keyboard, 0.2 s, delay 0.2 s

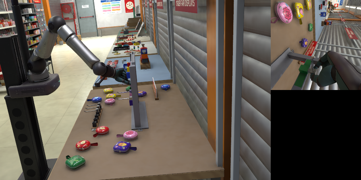R -73 452 1591, 80 59 3, -1 -3 100, 4, tips 16 33 124, 16 59 125, 6 45 63, -10 43 56, -22 41 51. Base. Camera 617, -3 30 95, 100 9 0

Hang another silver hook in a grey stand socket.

> f4 x4 thumb -1 -7 2 index -1 8 4
